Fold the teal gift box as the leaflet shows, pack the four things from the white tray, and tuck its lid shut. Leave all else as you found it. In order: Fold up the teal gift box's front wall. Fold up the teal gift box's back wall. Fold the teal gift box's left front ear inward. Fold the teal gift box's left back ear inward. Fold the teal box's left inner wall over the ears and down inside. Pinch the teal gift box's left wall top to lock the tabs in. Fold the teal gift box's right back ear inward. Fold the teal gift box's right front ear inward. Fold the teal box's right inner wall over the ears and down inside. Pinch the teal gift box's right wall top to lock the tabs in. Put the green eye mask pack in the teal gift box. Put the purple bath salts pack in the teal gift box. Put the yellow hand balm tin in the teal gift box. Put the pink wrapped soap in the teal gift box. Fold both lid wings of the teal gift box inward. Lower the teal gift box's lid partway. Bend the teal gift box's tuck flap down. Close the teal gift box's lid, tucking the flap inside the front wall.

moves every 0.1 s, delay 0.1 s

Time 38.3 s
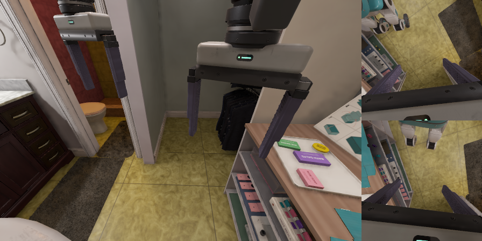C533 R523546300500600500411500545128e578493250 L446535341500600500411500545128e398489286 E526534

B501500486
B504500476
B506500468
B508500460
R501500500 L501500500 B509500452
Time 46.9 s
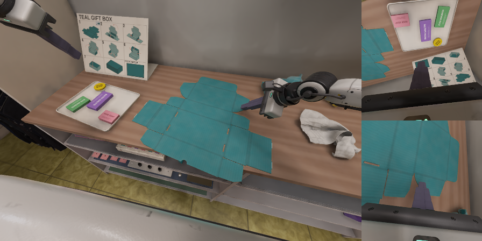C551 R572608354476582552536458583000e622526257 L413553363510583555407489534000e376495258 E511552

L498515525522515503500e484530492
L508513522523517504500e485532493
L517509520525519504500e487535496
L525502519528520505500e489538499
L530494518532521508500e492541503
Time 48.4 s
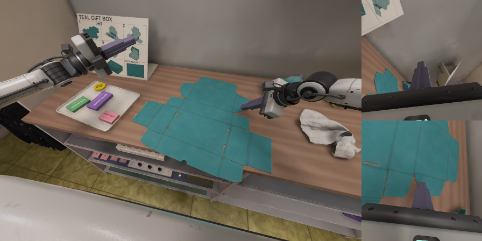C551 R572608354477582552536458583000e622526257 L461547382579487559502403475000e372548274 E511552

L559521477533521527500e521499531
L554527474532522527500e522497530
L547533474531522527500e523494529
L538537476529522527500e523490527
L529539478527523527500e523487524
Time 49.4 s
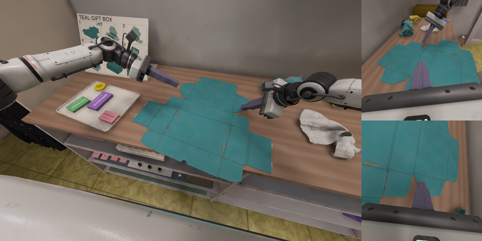C551 R572608354477582552536458583000e622526257 L497583362585553493497492400000e397541303 E511552

L483522505515515522500e516483510
L481517507513514519500e516484509
L481513508511512517500e514484507
L482508509509509516500e512485505
L484505508507507513500
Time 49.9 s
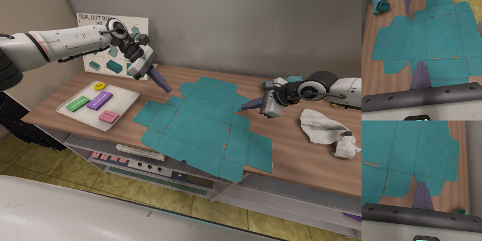C551 R572607354477582552536458583000e622525257 L487592365557582492469512405000e406531309 E511552

L487503507505506510500
L490502505504504508500
L494501504503502505500
L498500501
hold
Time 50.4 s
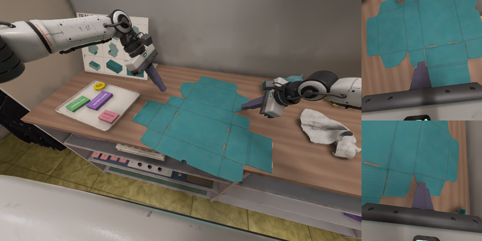C551 R572607354476582552536458583000e622526257 L482593368543590495460514409000e410527310 E511552

hold
L500513503
L501527507
L502533508500500499500
R499502500 L502532508
R498511500 L501530503
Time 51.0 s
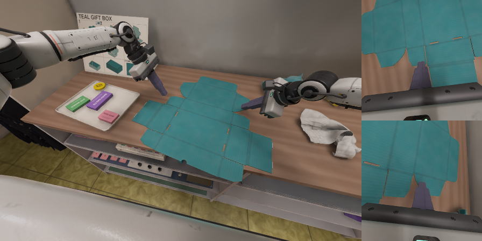C551 R572607354477582552536458583000e622526257 L482603370544590494460514409000e413532311 E511552

R498520502 L501526499500499500500
R498514511500495500500 L501516490495496502500
R497504519500491500500 L502506480490493504500
R497504522500488500500 L502504472490489504500
R498504517500488500500 L500504469492487502500
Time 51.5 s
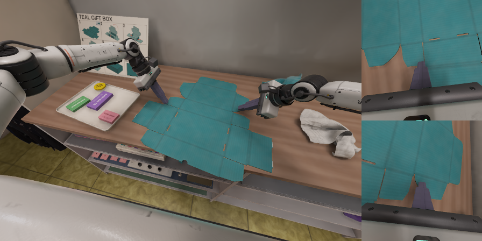C551 R571612358473582550531458585000e619530262 L483613368542590491465507406000e414537312 E511552

R499504508501493500500 L499504478495491501500
hold
R500504501
L500504497
R499501499499500500500 L500502496499501500540e499495500
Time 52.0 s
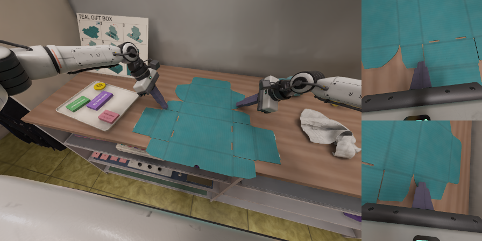C551 R570612363467582547521457588000e617534264 L483613360542590491478501402000e408534310 E511552

R490489491497501501500 L500489491501502498540e489492494
R477477480495501502500 L500477483503503494540e476492487
R461480473493501503500 L504479468506504489540e462497478
R449494469490500504500 L509491451508504485538e454504470
R442502469488499505500 L512499444508504484500e455508465
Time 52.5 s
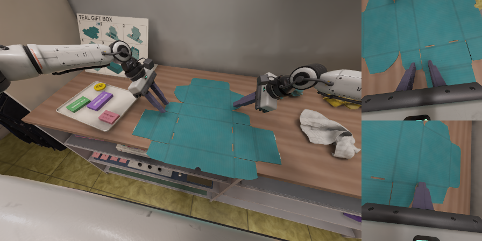C551 R561606355465584542523464590000e617528263 L483607351550587494474508404046e398533304 E511552

R441502468487499506500 L513499443508504483500e461510464
R442500468488500506500 L513498442508504483500
R442501468488500506500e479494518 L512498442508504483500
R443503469488499506500 L512499442508504483500
R448505472489499505500 L512499444508504484500
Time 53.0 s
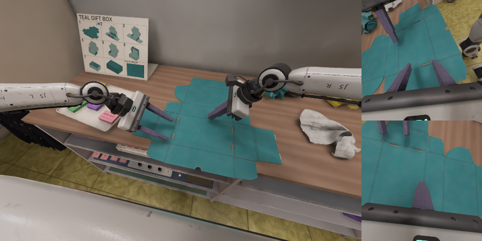C551 R528607338456587522525488596000e608524272 L490606320574568502474532409066e377538284 E511552

R466512481493499503500 L512502451507504485500
R486519492 L512506459506504487500
R497517499 L510515479504502491500
R499508500500500501500 L507524503502501496500
L504524513
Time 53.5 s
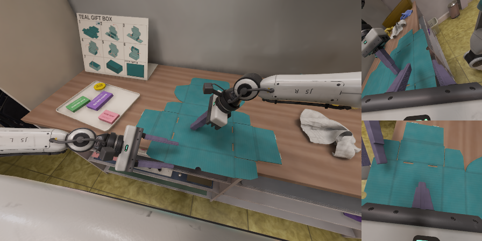C551 R513612330452587513525499597000e601528278 L496610297589546505480549415066e372548275 E511552

L503511508
hold
hold
hold
hold
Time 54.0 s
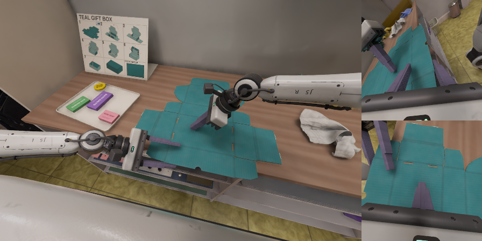C551 R513612330451587513525500597000e601528278 L497614300589546505479549416066e373550276 E511552

hold
L498501502
hold
hold
L500499501
L502491500501499500500
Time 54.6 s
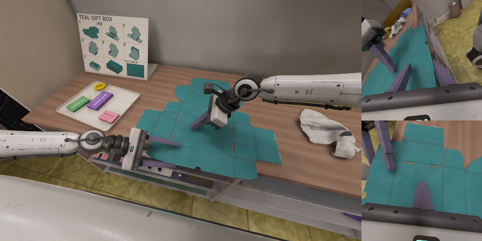C551 R513612330451586513525500597000e601528278 L497614300589546505479549416066e373550275 E511552

L503481499501498499500
L503476503500498500500
L503474508e501481506
L505473516e500484506
R500507499 L506475521498500499500e503490508
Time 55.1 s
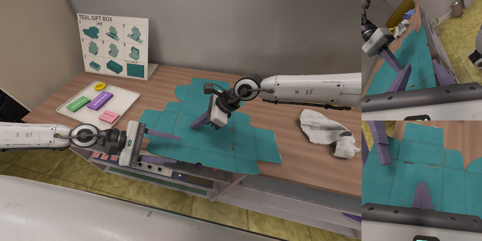C551 R513612330452586513525499597000e601528278 L498603303588546507480550415066e373542277 E511552

L507483525491500501500e507493515
L507490526482500504500e514496523
L506498526474499506500
L505503525469499507500
L505506523467499507500
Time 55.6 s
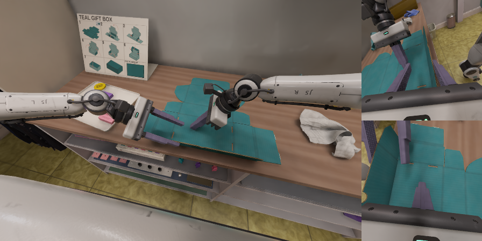C551 R513612330451586513525499597000e601528278 L500598313585552491478520405066e378540286 E511552

L505506519471499506500
L501504502490499502500
L497501485511499498500
L494500476521499495500
L493501476523499495500
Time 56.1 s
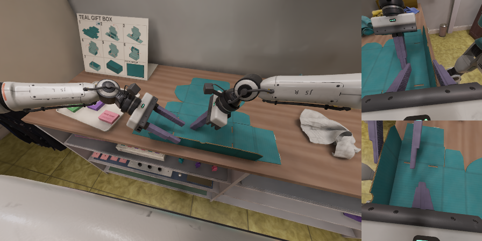C551 R513612330451586513525499597000e601528278 L501600314583553482478501403066e384541293 E511552

L489507483521499498500e480493475
L485512491518499501460e486494480
L489509497510500502460
L496504499503500501460
hold
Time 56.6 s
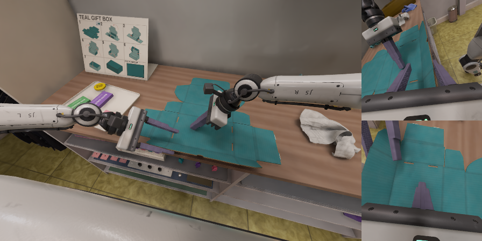C551 R513612330451586513525499597000e601528278 L495603307584554499479531407049e374539280 E511552

L500500502500500500460
L500500502499500500473
hold
L500501500499500500500
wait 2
R505485497497501501540
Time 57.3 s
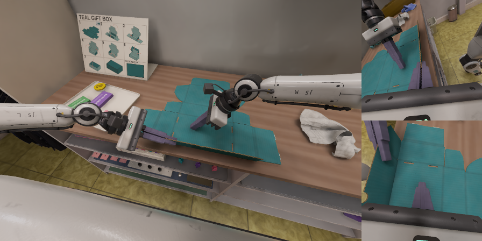C551 R513612330451586513525499597000e601528278 L495603307584554499479532408003e374539280 E511552

R511466494493503503540
R525460491487509507540
R538469485481513511540
R543474483478515513540
R544475483476515513540
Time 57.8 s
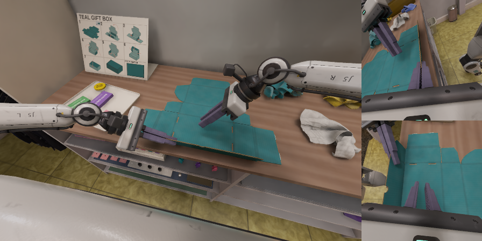C551 R525597324442581502538525589041e615527266 L495603307584554499479532408003e374539280 E511552

R543475483476515513500e524503471
R544475484477515513500e521503472 L499501498499500499500
R544475485477515512500 L495498488498503496500
R543475485476515512500 L490494476496506492500
R543474485476515512500 L488490471496506490500
